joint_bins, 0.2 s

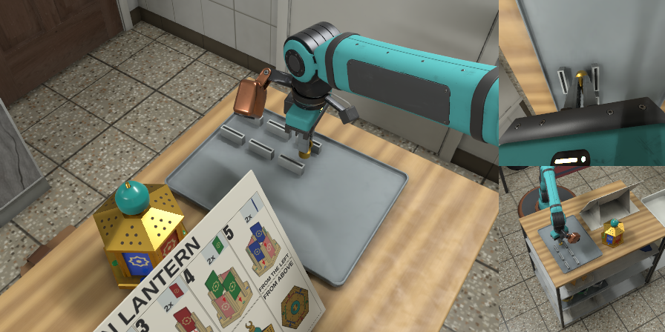R joints -3 10 98 0 72 -24, 749 37 862, 0 0 -100, -46 89 0, 7. Base. Camera 259 492 1581, 54 -35 -77, -56 -83 -2

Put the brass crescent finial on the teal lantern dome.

120 127 121 128 136 111 0 128 128 128
